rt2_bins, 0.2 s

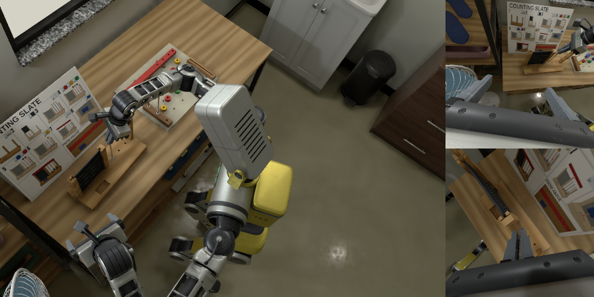R 505 -55 988, 22 24 -94, 75 -66 0, 5. L 395 302 1186, 52 -37 -77, -58 -81 0, 110. Base. Camera 177 506 2232, -5 -47 -88, -95 -25 18

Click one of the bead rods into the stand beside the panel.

0 128 128 138 127 128 130 209 128 128 128 128 128 128 0 128 128 128
